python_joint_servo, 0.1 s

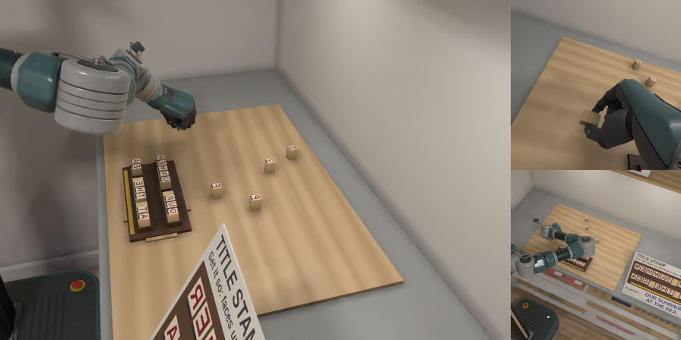R joints 82 39 -107 121 -150 68 -62, 497 -7 64, 6 32 -94, 98 -21 -1, 8, tips 16 31 124, 16 64 125, 6 44 70, -10 40 63, -21 39 57. Torso joints 677. Base. Camera 390 -1030 643, 23 78 -58, 96 -27 1
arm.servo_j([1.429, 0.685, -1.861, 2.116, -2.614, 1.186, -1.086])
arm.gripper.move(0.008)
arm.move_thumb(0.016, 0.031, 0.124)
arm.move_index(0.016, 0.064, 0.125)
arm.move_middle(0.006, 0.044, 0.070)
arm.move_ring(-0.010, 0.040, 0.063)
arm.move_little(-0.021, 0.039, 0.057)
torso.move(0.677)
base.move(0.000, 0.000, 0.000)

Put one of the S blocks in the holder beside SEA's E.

arm.servo_j([1.484, 0.643, -1.869, 2.092, -2.537, 1.250, -1.163])
arm.gripper.move(0.000)
arm.move_thumb(0.015, 0.037, 0.123)
arm.move_index(0.016, 0.058, 0.124)
arm.move_middle(0.006, 0.044, 0.068)
arm.move_ring(-0.010, 0.040, 0.060)
arm.move_little(-0.021, 0.039, 0.055)
